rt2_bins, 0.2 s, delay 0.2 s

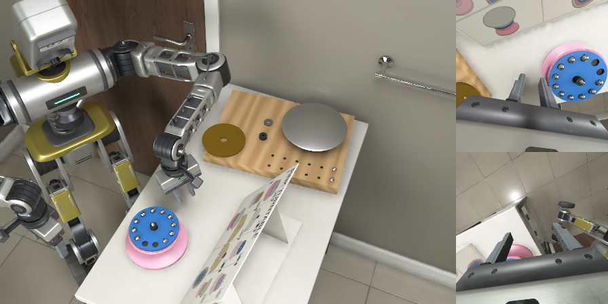R 443 -210 173, 0 0 -100, -93 -36 0, 82. L 482 159 139, 7 11 -99, -2 -99 -11, 28. Base. Camera 1226 -179 1307, -53 34 -77, 55 84 -1

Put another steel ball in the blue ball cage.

0 128 128 128 128 128 128 64 131 167 123 145 133 82 189 128 128 128
